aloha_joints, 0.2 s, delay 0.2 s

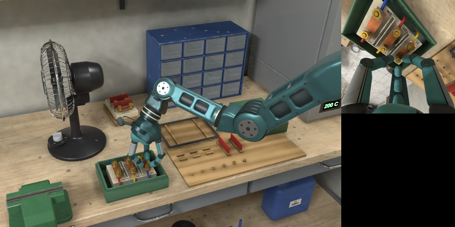R joints -6 34 67 35 -83 118, 589 113 84, 0 0 -100, -36 -93 0, 24, tips 0 -21 152, 18 10 152, -17 10 152. Torso joints 824. Base. Camera 12 836 833, 48 -70 -53, -82 -57 2
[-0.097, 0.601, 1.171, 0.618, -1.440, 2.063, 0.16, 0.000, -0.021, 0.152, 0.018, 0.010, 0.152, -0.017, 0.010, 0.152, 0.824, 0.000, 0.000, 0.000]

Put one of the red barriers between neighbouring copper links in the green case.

[0.045, 0.503, 1.460, 0.642, -1.641, 2.108, 0.07, 0.000, -0.018, 0.152, 0.014, 0.008, 0.151, -0.013, 0.008, 0.151, 0.824, 0.000, 0.000, 0.000]
